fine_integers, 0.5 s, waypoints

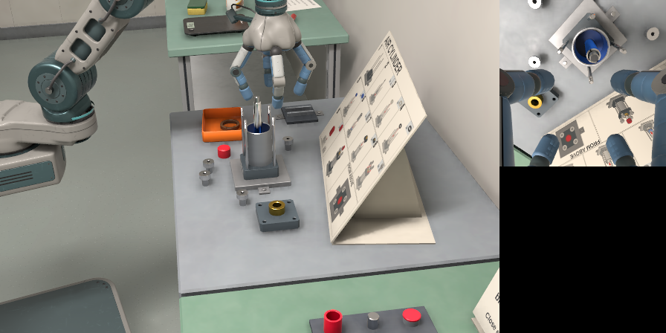R 573 -355 220, 0 0 -100, 97 -25 0, 81, tips 0 -50 157, 50 0 157, 0 50 157, -50 0 157. Base. Camera 98 -1490 767, 30 81 -51, 93 -37 -4
57273,-35526,22002,24816,19230,67,8103,0,-5021,15749,4967,0,15688,0,4982,15710,-4988,0,15715,0,0,0

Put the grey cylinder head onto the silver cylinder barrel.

55103,-44583,14883,24900,19121,67,9008,0,-5452,15749,5367,0,15688,0,5464,15709,-5465,0,15713,4,-3,4
